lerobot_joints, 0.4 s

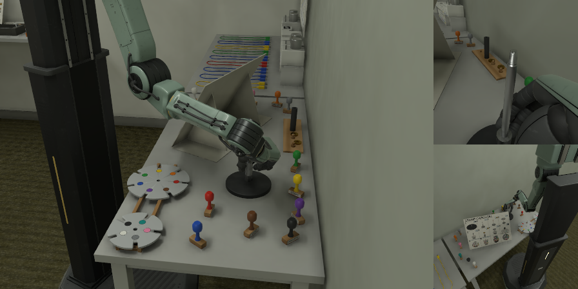R joints 10 15 69 44 -99 -63, 487 86 74, -45 21 -87, 42 91 0, 28, tips 19 33 148, 31 79 150, 8 79 149, -13 48 80. Torso joints 798. Base. Camera 956 -895 728, -45 76 -47, 86 51 0
{"j1.pos": 9.7, "j2.pos": 15.5, "j3.pos": 69.4, "j4.pos": 44.1, "j5.pos": -99.4, "j6.pos": -62.6, "grip.pos": 24, "thumb_x.pos": 19.5, "thumb_y.pos": 32.7, "thumb_z.pos": 148.4, "index_x.pos": 30.7, "index_y.pos": 79.3, "index_z.pos": 150.1, "middle_x.pos": 8.5, "middle_y.pos": 79.5, "middle_z.pos": 149.5, "ring_x.pos": -13.3, "ring_y.pos": 48.4, "ring_z.pos": 79.6, "t1.pos": 797.9, "forward.pos": 0.0, "left.pos": 0.0, "turn_left.pos": 0.0}

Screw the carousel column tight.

{"j1.pos": 0.5, "j2.pos": 31.2, "j3.pos": 44.3, "j4.pos": 32.1, "j5.pos": -109.5, "j6.pos": -90.7, "grip.pos": 24, "thumb_x.pos": 19.6, "thumb_y.pos": 32.8, "thumb_z.pos": 148.5, "index_x.pos": 30.7, "index_y.pos": 79.3, "index_z.pos": 150.0, "middle_x.pos": 8.5, "middle_y.pos": 79.5, "middle_z.pos": 149.5, "ring_x.pos": -13.3, "ring_y.pos": 48.4, "ring_z.pos": 79.8, "t1.pos": 798.0, "forward.pos": 0.0, "left.pos": 0.0, "turn_left.pos": 0.0}
